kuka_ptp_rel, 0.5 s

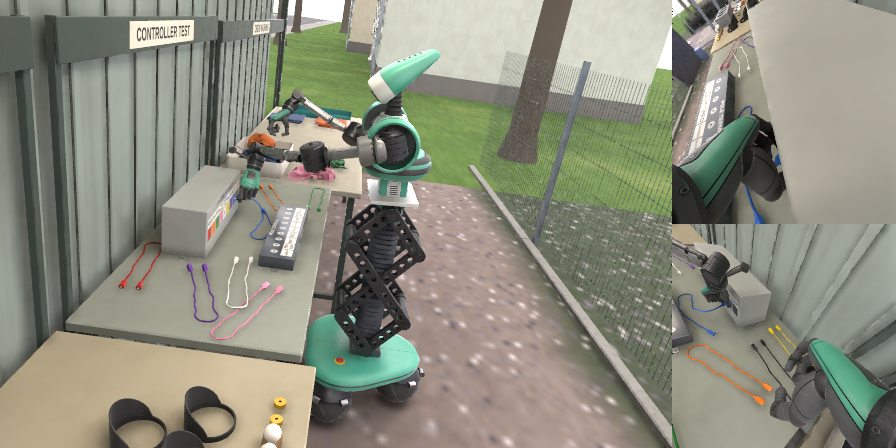R joints 36 57 -2 82 87 -91 -21, 487 -408 1072, -15 26 -96, 87 49 0, 14, tips 18 26 107, 17 67 107, 6 43 74, -10 40 66, -22 40 59. L joints 74 -7 -85 41 46 -100 148, 576 18 887, 21 -10 -97, 8 -99 12, 2, tips 23 -35 105, 18 -59 108, 6 -46 62, -10 -43 56, -22 -42 51. Torso joints 318. Base. Camera 244 2081 1646, -3 -93 -36, -99 -2 13

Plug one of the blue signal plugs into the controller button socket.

R: PTP_REL {A1 -0.24, A2 0.10, A3 0.20, A4 0.26, A5 0.09, A6 0.03, A7 0.10}
R: GRIP(14.4)
L: PTP_REL {A1 -0.38, A2 2.18, A3 0.15, A4 4.42, A5 -0.03, A6 -1.50, A7 1.64}
L: GRIP(0.0)
L: SET_thumb({thumb_x -1.1, thumb_y -1.4, thumb_z -1.2})
L: SET_index({index_x 0.0, index_y 1.0, index_z -2.0})
SET_base({forward 0.4, left 0.0, turn_left -0.01})
